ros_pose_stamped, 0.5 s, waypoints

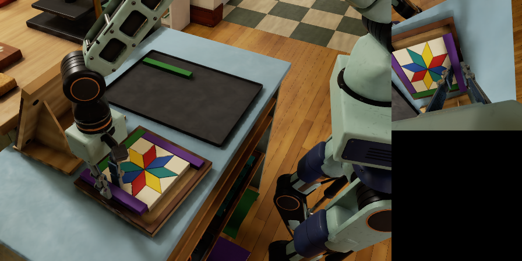R 542 258 66, 0 0 -100, 35 94 0, 23. Base. Camera 253 678 689, 17 -70 -70, -97 -23 0
pose: {position: {x: 0.5417, y: 0.2577, z: 0.0659}, orientation: {x: 0.180, y: 0.984, z: 0.001, w: 0.001}}
gripper: {position: 0.0225}
base: {forward: 0.0000, left: 0.0000, turn_left: 0.000}

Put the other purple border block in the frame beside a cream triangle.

pose: {position: {x: 0.5410, y: 0.2562, z: 0.0579}, orientation: {x: 0.180, y: 0.984, z: 0.001, w: 0.001}}
gripper: {position: 0.0177}
